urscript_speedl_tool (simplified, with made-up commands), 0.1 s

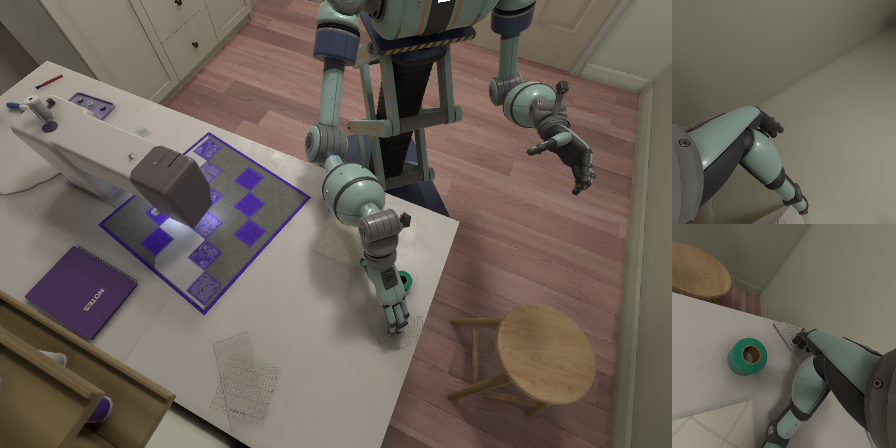R 100 780 221, -21 98 4, 46 14 -88, 96, tips 15 -37 106, 21 130 107, 4 130 108, -12 130 105. L 469 579 441, -70 -13 -70, -71 2 70, 96, tips 15 12 123, 21 -106 124, 4 -106 125, -13 -107 122. Camera 794, 0 89 46, 100 0 0

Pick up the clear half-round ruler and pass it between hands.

right: speedl(in_tool([-0.012, 0.020, 0.001, -0.06, -0.04, -0.37]), a=5)
right: rq_move(0)
right: set_thumb([0.000, 0.000, 0.000])
right: set_index([0.000, 0.000, 0.000])
right: set_middle([0.000, 0.000, 0.000])
right: set_ring([0.000, 0.000, 0.000])
left: speedl(in_tool([0.000, 0.000, 0.000, 0.00, 0.00, 0.00]), a=5)
left: rq_move(0)
left: set_thumb([0.000, 0.000, 0.000])
left: set_index([0.000, 0.000, 0.000])
left: set_middle([0.000, 0.000, 0.000])
left: set_ring([0.000, 0.000, 0.000])
